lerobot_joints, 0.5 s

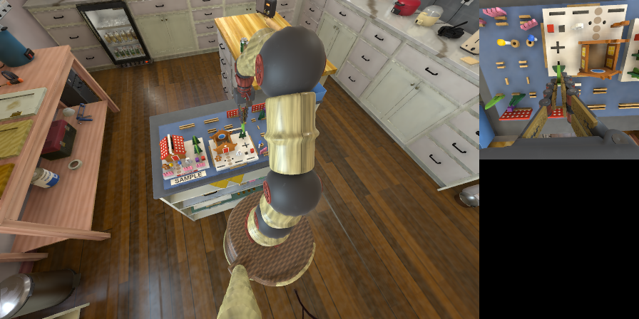R joints 28 5 28 92 1 55 -8, 508 -254 198, 0 1 -100, 35 94 1, 6. Torso joints 221. Base. Camera 29 148 836, 39 -31 -87, -62 -79 0
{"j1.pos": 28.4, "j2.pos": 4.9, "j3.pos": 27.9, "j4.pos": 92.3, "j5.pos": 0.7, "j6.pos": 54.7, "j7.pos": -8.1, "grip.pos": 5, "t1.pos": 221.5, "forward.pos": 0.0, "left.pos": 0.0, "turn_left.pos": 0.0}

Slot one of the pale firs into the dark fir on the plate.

{"j1.pos": 28.3, "j2.pos": 5.6, "j3.pos": 28.9, "j4.pos": 92.6, "j5.pos": 0.7, "j6.pos": 52.7, "j7.pos": -8.1, "grip.pos": 0, "t1.pos": 221.4, "forward.pos": -0.1, "left.pos": 0.0, "turn_left.pos": 0.0}
